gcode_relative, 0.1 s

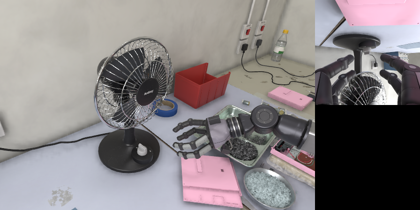R 336 -665 98, 64 -64 -42, 71 71 0, 52, tips 18 -34 147, 18 34 147, -18 34 147, -18 -33 147. Camera 755 -334 560, -58 -61 -54, -75 66 6

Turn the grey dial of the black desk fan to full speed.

G91 G1 X0.3 Y-0.3 Z-2.1 A-0.1 B-0.1 C0.0 S52.6
